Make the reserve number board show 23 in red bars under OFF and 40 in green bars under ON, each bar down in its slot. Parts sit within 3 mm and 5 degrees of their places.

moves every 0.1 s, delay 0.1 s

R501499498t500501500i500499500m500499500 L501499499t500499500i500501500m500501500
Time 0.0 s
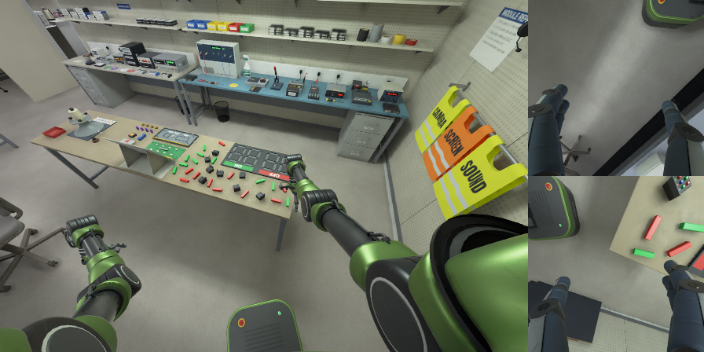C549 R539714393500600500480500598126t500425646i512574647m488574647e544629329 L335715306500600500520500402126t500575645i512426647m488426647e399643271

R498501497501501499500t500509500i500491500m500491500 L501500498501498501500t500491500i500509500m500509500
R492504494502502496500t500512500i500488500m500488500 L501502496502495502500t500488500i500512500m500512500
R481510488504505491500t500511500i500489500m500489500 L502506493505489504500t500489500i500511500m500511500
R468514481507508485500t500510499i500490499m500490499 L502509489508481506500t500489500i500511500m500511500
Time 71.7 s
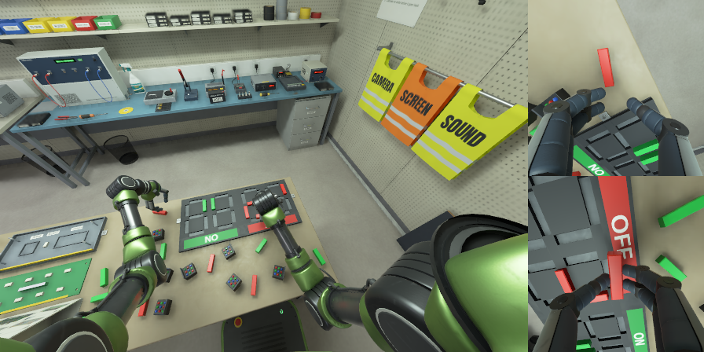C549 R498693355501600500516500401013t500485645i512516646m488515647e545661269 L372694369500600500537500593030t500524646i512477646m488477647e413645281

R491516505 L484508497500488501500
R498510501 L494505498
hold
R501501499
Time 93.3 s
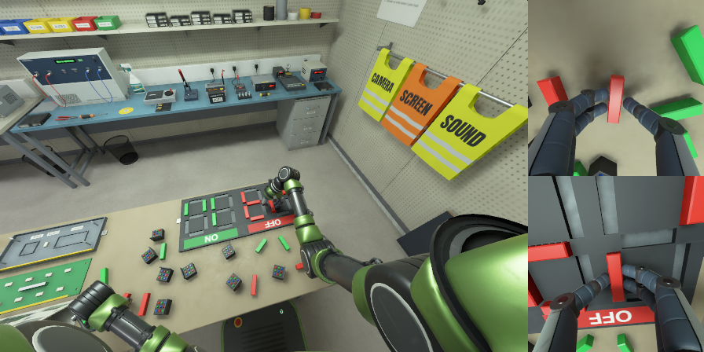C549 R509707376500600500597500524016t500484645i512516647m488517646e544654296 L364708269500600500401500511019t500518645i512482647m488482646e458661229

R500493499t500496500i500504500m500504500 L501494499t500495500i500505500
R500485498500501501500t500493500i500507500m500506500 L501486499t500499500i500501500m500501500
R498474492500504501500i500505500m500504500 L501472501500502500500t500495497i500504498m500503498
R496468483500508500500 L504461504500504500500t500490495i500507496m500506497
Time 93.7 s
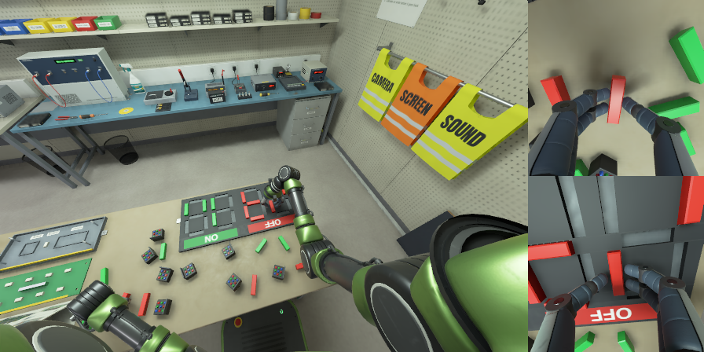C549 R509704376500600500597500523026t500478645i512521647m488522646e544654296 L364706269500600500401500511016t500516646i512484647m488483647e459661229

R493470471500513500500 L516457518500508500500t500488495i500510496m500509497
R491477462500518500500 L530462533500511500500
R489485456500521500500 L542475547500513500500
R488490454500522500500 L549487554500514499500
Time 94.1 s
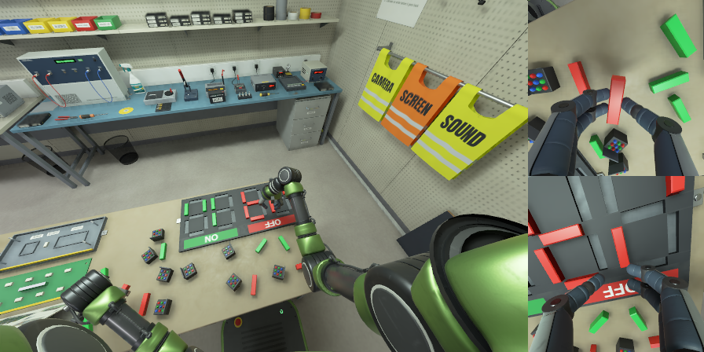C549 R507695368500600500599500511030t500476645i512523647m488523646e545657288 L368694274499600500402499519013t500514645i512485646m488484646e457661228

R488495453500522500500 L551496558500514499500
R488497453500523501500 L552499559500515499500
R488499453500523501500 L552500560501515499500
R488499452500522501500 L553500559501515499500
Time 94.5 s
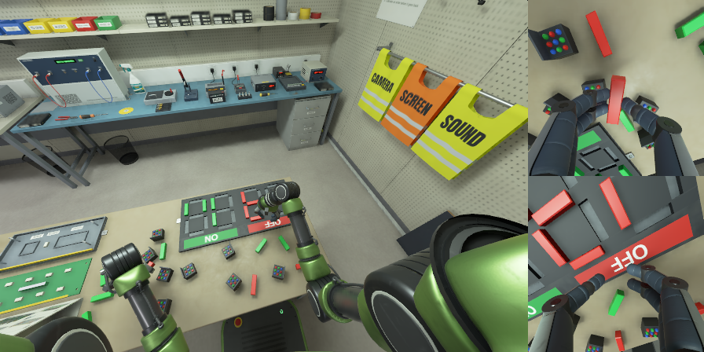C549 R503693351500600500598500481030t500476645i512523647m488523646e547661272 L387691296499600499407500537013t500514645i512485646m488484646e453661224

R487501452500522500500 L553500560501515499500
R488502453500522500500 L553500560501515499500
R489506457500521500500 L553500560501515499500
R490508462500518501500 L553500560501514500500
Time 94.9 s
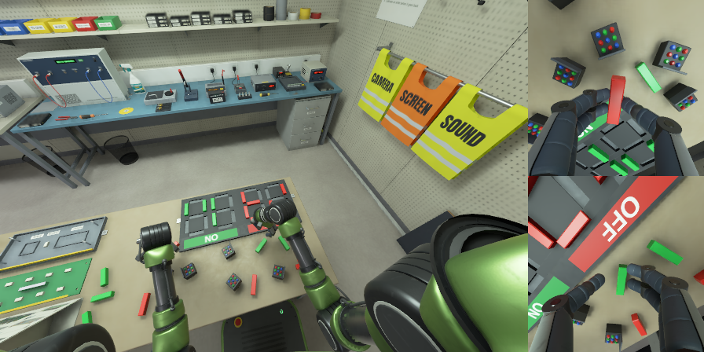C549 R499693337500600500591500459030t500476645i512523647m488523646e553662256 L402691314499600499414500551013t500514645i512485646m488484646e446662229

R493510472500512501500 L553500560501514500500
R496509482500507500500 L553500560500515499500
R499507492 L553500560500515499500
L552499560500515499500
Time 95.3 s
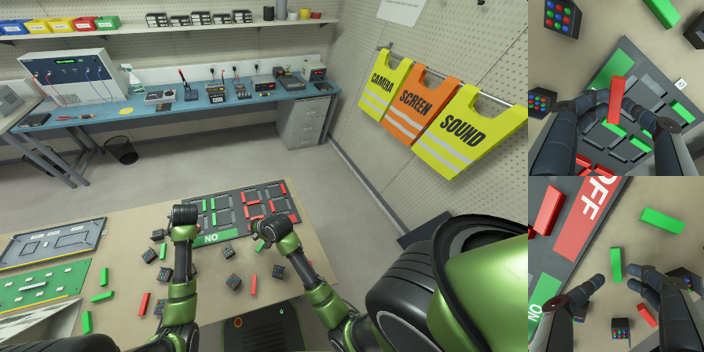C549 R496696326500600500583500444030t500476645i512523647m488523646e559661248 L419691335499600500424500565013t500514645i512485646m488484646e443662243

L552499560501515499500
L552499559501515499500
L552499559501515499500
L552499559501514500500
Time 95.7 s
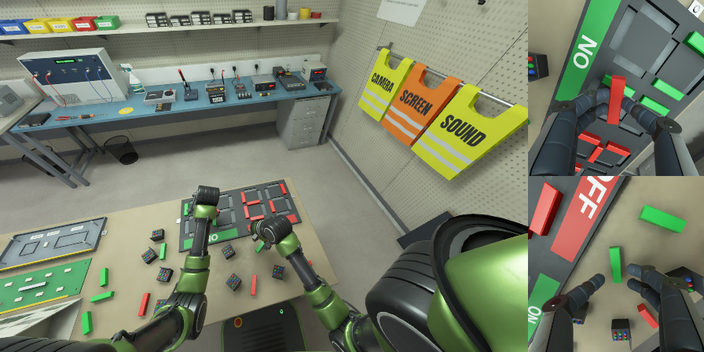C549 R496697326500600500582500443030t500476645i512523647m488523646e560661247 L439691358500600499438500579013t500514645i512485646m488484646e445659260

L552499559501514500500
L552499559501515500500
L552500559501515499500
L551502559501515499500
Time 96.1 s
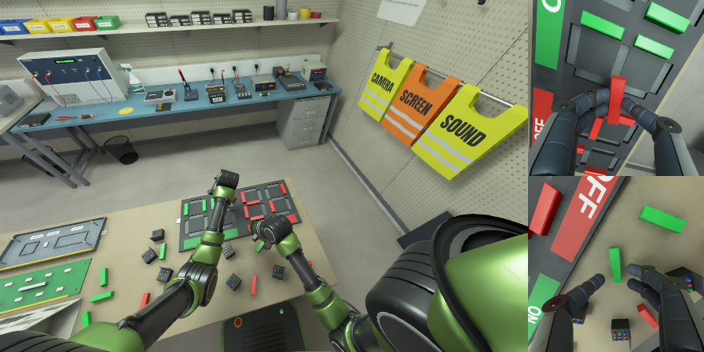C549 R496697325500600500582500443030t500476645i512523647m488523646e560661247 L457691379499600499453500588013t500514645i512485646m488484646e450652277

L548505556501514499500
L543509550501514499500
L535514540501512499500
L526518530501509500500
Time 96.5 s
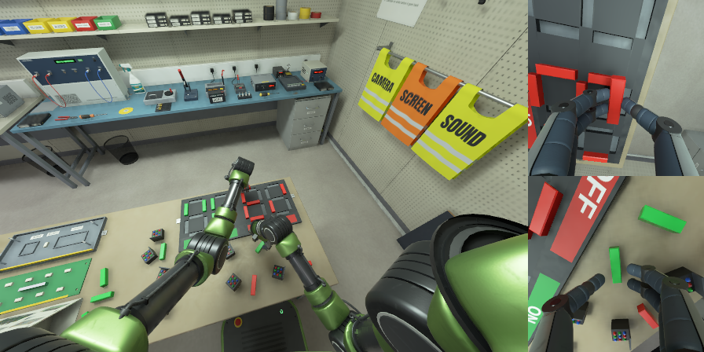C549 R496697325500600500582500443030t500476645i512523647m488523646e560661247 L473693398500600499468501595013t500514645i512485646m488484646e457640295

L515518518501505500500
L506515509
L501509502
hold
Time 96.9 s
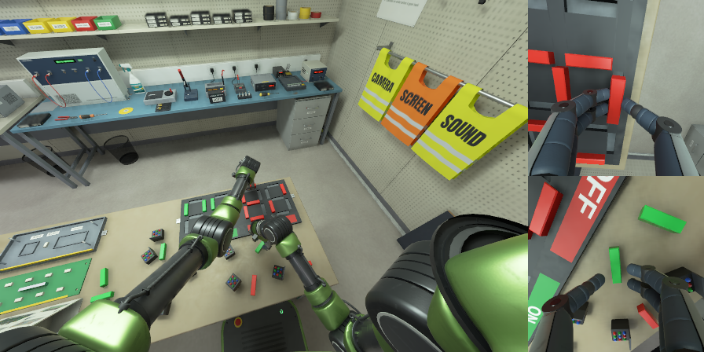C549 R496697325500600500582500443030t500476645i512523647m488523646e560661247 L478699404499600499474500597013t500514645i512485646m488484646e461630304

Lt500491497m500509497
hold
hold
hold
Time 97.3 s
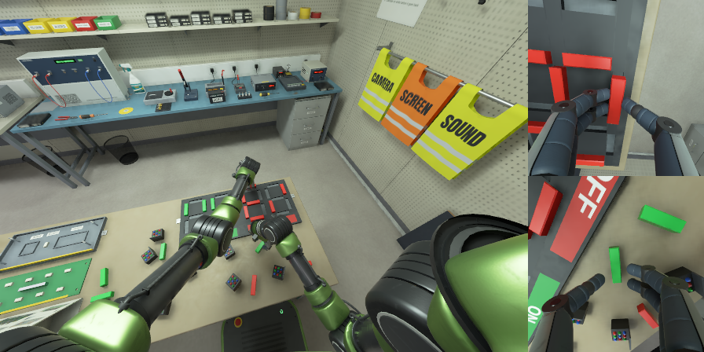C549 R496697325500600500582500443030t500476645i512523647m488523646e560661247 L478700404500600500474500597013t500515645i512485646m488484646e461630305

hold
R499500499 L499499499
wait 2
R499513498 L499506499500499499500
R499526498i500499500 L499513498500498499500
R499531498t500503499i500496499m500498499 L499516498
R500526499t500503500i500496500m500497500 L499515498501498499500t500492497i500506498m500507497
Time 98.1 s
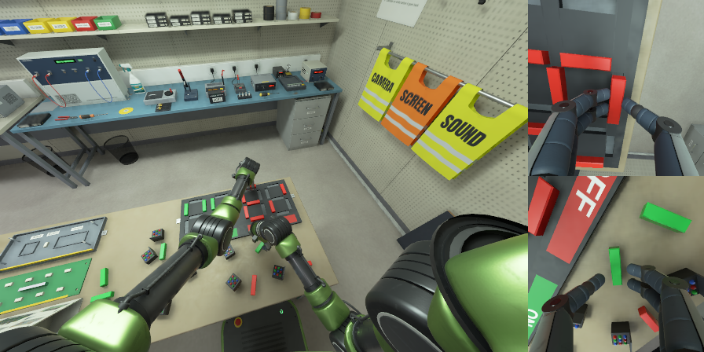C549 R496701325500600500582500443030t500476645i512523647m488523646e560661246 L478702404500600500473500596013t500515645i512485646m488484646e461629305

R500516499t500504500i500495500m500496500 L500511499t500497499i500502499m500502499
R500509499t500503501i500495500 L500507499t500501500i500499500m500499500
Rt500504500i500495500m500496500 L500502499500500500500t500502500i500498500m500498500
Rt500504500i500495500m500496500 L499499499t500503500i500497500m500497500
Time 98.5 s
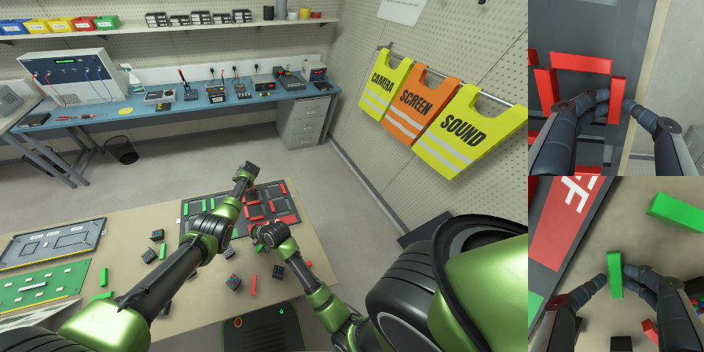C549 R496708325500600500582500443023t500479645i512519647m488520646e561661245 L478706404501600500471500596014t500515645i512484646m488484646e461628306

R499494499t500505500i500495500m500496500 L499493499t500504500i500496500m500496500
R500487499t500505500i500495500m500496500 L498486498t500506500i500495500m500495500
R499475500500498500500t500499500i500500499m500496500 L493475493500497500500
R498467501500495500500t500504498i500496498m500498499 L486468485500494500500t500504500i500497500
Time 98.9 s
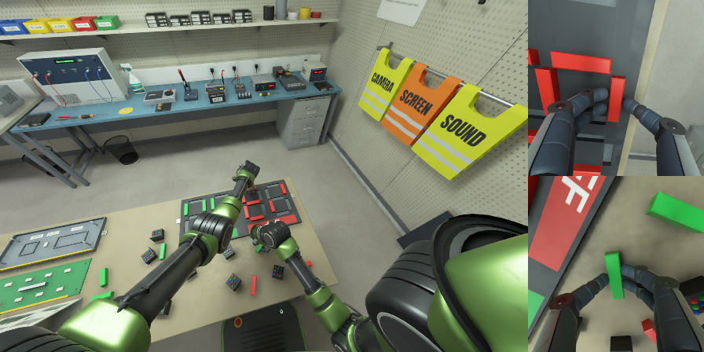C549 R496707325500600500582500443015t500483646i512515647m488516647e561661245 L478705404501600500471500596023t500520645i512480646m488479646e461629306

R493462505500490500500t500509496i500492497m500495498 L474469473500488500500
R487464511500486500500t500513495i500490497m500493497 L463475464500483500500
R480472518500483500500m500492497 L455483457500479500500
R475481524499482500500i500490496 L452490454499477500500
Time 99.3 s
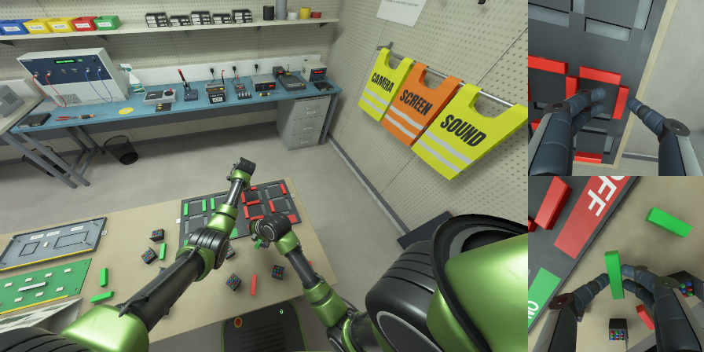C549 R494696327500600500587500451014t500484645i512514647m488515646e557662250 L470695397501600501461500592030t500524645i512477647m488477646e457639296

R472490528499481500500 L451495453499477501500
R470495529500481500500 L451498453499476501500
R470498529500481500500 L451499453499476501500
R470499529500481500500 L452500453499476500500
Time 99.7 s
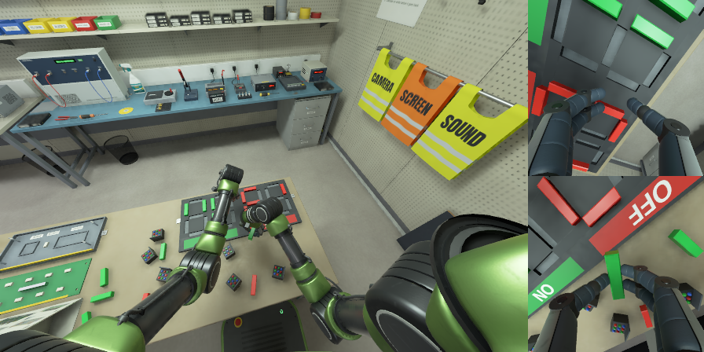C549 R485691336500600499596500471013t500484645i512514647m488515646e548662263 L455693382501600501438500578030t500524645i512477647m488477646e451649283

R470500529500481501500 L452500453499477500500
R470500530500481501500 L451500453499477500500
R470501530500481501500 L451500453499477501500
R470502530500482500500 L451500453499476501500
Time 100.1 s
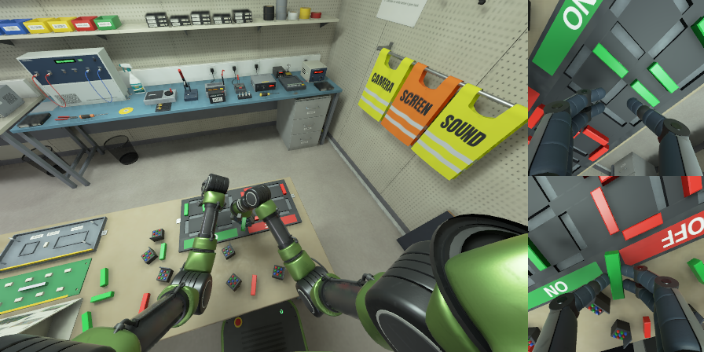C549 R475691346500600499600500494013t500484645i512514647m488515646e539659277 L438693366501600501419500558030t500524645i512477647m488477646e446655271

R470505529501482500500 L452500453500476501500
R472508528501482500500 L452500453500476501500
R475513525500485501500 L453499453499477500500
R479517521500489501500 L453499454499477500500
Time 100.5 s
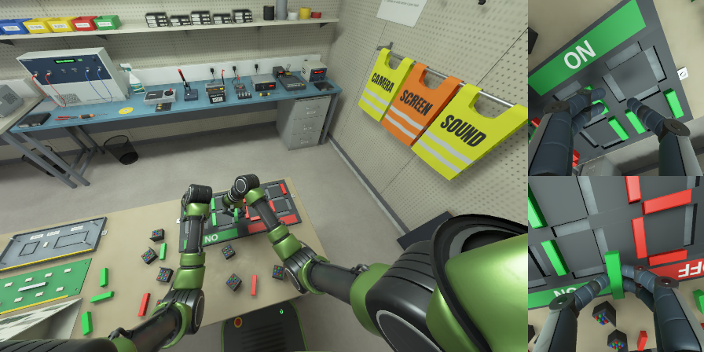C549 R464693356500600499599500516013t500484645i512514647m488515646e530654290 L422693350500600501406500533030t500524645i512477647m488477646e443659260

R486518513500493501500 L453499454499477500500
R493515507 L453500454499477501500
R498509502 L455501455499477501500
L458502459500477501500
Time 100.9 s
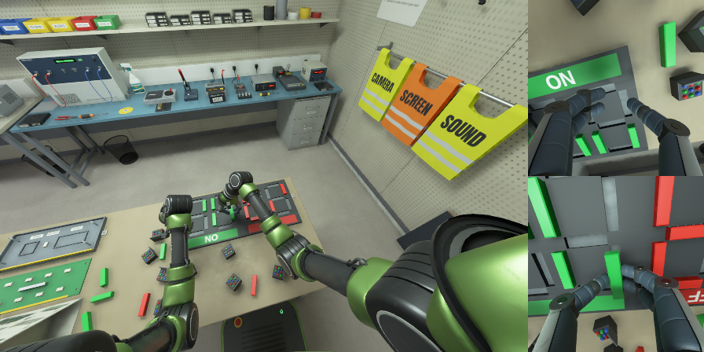C549 R458699362500600499597500526013t500484645i512514647m488515646e525650296 L406693334501600501400501506030t500524645i512477647m488477646e441661251

L465505465500479501500
L473508473500482501500
L483510482499488501500
L490509489
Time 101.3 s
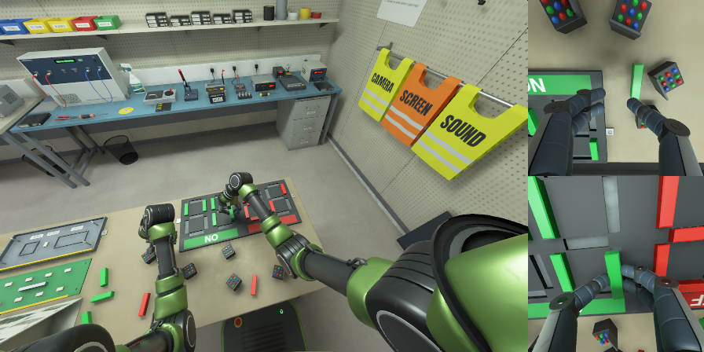C549 R458700362500600499596500526013t500484645i512514647m488515646e525650297 L394694323500600501401500483030t500524645i512477647m488477646e440662247

hold
L499502497
L501500499500500500500
hold
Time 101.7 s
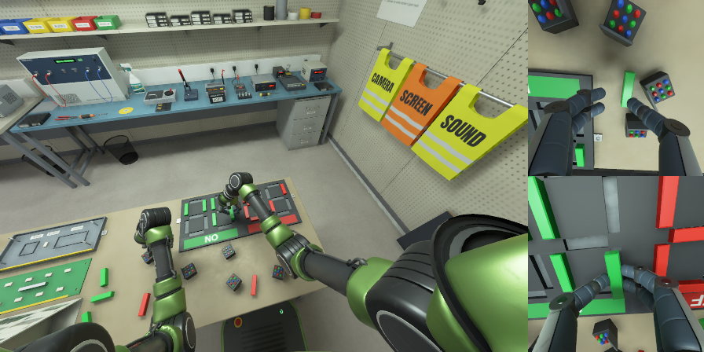C549 R458700362500600499596500526013t500484645i512514647m488515646e525650297 L390697319500600500403500476030t500524645i512477647m488477646e440662246

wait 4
R502499499 L502499499
hold
hold
hold
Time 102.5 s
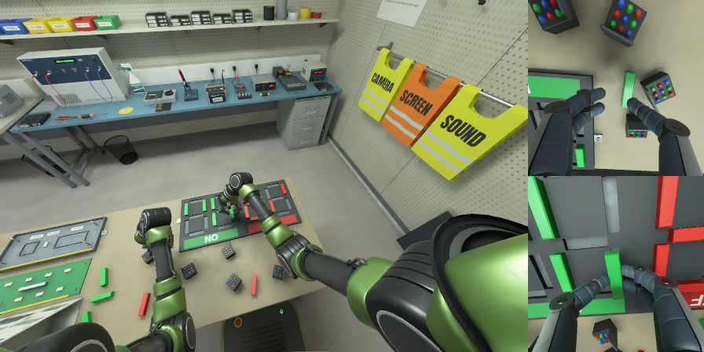C549 R458700362500600499597500526013t500484645i512514647m488515646e525650297 L390697319500600500403500476030t500524645i512477647m488477646e440662246

L501499503
Rt500510496m500491496 L501501506
L501509506
L500519504
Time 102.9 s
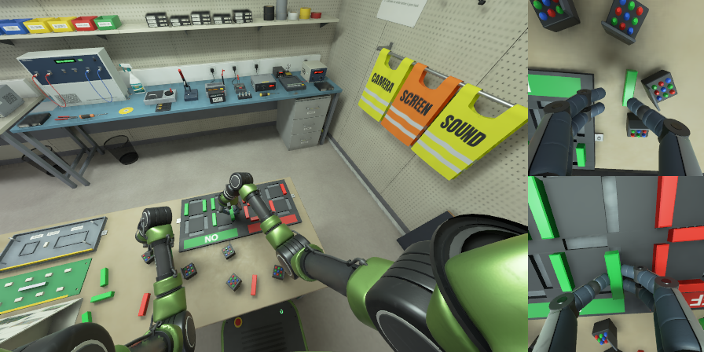C549 R458700362500600499597500526013t500484645i512514647m488515646e525650297 L391697320500600500403500476030t500524645i512477647m488477646e440662246

L500523501
L500521499
L501513499
hold
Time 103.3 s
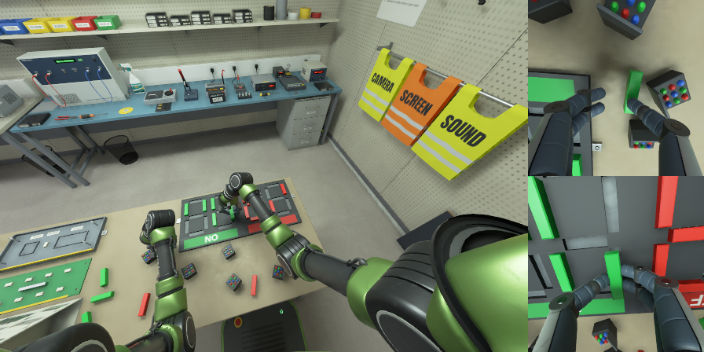C549 R459700362500600499597500526013t500484645i512514647m488515646e525650296 L390705321500600500403500476030t500524645i512477647m488477646e440662246

L501501503
L499501507
L498501513t500500501
R500499500 L496501517
